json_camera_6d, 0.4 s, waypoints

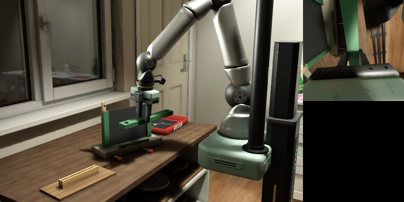R -32 69 1278, -7 96 28, 74 23 -63, 33. Camera 515, 0 -98 -21
{"arm": {"position": [-0.032, 0.069, 1.278], "rotation": [0.669, -0.164, 0.725, 0.741, 0.232, -0.631], "gripper": 0.033}}

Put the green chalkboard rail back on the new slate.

{"arm": {"position": [-0.062, -0.020, 1.304], "rotation": [0.741, -0.151, 0.654, 0.663, 0.316, -0.678], "gripper": 0.023}}
